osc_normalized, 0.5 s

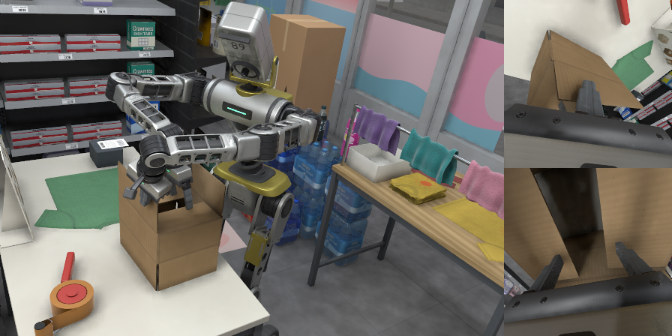R 378 7 208, -14 13 -98, -35 -93 -7, 90. L 554 31 289, -23 -36 -90, 2 -93 37, 0. Base. Camera 1302 777 956, -77 -45 -46, -55 83 12

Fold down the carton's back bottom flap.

[0.000, 0.000, 0.000, 0.000, 0.000, 0.000, -0.64, -0.155, 0.050, 0.036, 0.000, 0.000, 0.000, 0.99, 0.000, 0.000, 0.000]
